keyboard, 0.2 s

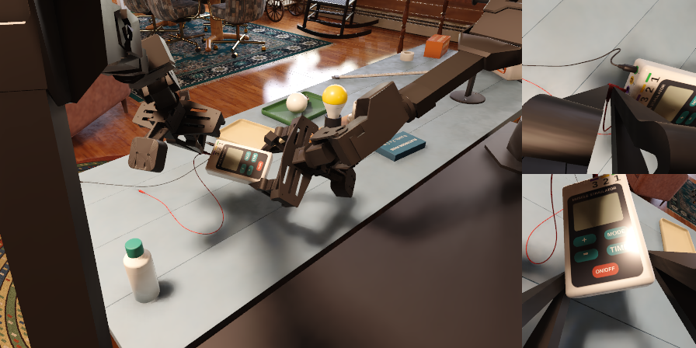R -11 385 604, -61 54 59, 29 -54 79, 65. L -124 355 628, 20 88 43, 93 -3 -37, 4. Camera 492, -2 55 84, 100 3 0

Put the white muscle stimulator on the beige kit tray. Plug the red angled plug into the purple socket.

R> x6 L> d3 x4
